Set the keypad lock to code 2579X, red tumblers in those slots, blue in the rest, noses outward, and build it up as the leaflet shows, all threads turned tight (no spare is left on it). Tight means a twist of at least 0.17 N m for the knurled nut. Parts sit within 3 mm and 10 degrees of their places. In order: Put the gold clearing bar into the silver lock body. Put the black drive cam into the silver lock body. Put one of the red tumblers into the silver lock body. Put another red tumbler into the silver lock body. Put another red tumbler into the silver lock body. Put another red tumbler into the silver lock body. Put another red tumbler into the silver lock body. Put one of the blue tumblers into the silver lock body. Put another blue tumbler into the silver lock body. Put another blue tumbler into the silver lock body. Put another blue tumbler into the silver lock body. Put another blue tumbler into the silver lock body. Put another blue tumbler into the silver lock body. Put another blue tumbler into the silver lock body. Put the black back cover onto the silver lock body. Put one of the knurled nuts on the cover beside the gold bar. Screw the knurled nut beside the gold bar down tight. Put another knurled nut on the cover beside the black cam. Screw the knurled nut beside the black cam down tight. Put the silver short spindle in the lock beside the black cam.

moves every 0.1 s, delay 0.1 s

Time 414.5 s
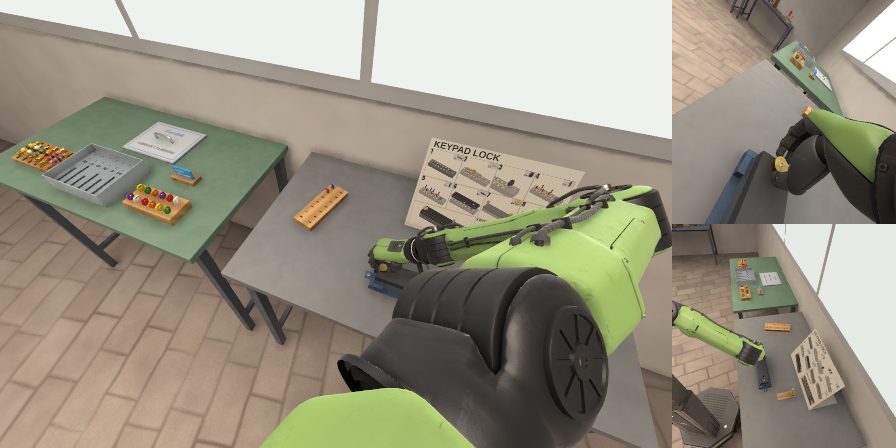C552 R535682351502599515409496542019t516529624i523565625m506563625r490540565e596580310 E454552

R500501503491528505500r500500497
R499500503491535505500t502515496i499494499m500494498r500500497
R499500502493537504500i499494499
R499500502496538502500r500500497
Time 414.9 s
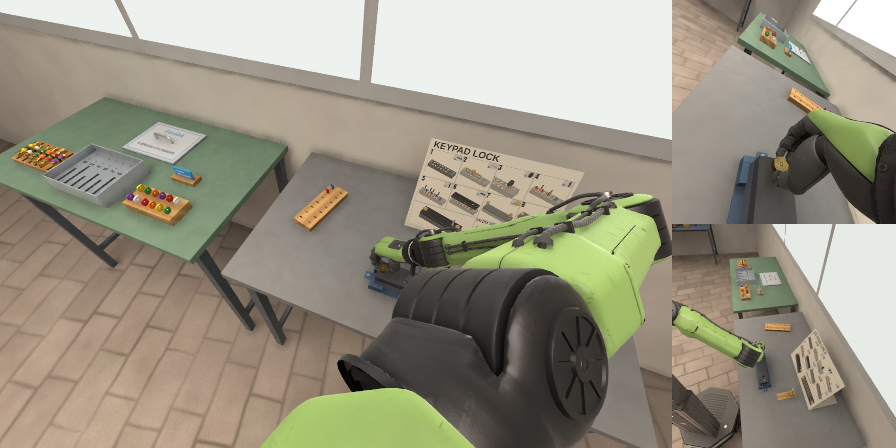C552 R535682351500600503432498574017t515531624i523563625m506561624r490540561e597581308 E454552

R499500501499538501500
R499500501500537501500i500496498r500501497
R499500500501536500500t504514496i500496499m500496499
R499500500501536500500t505513496i499497499
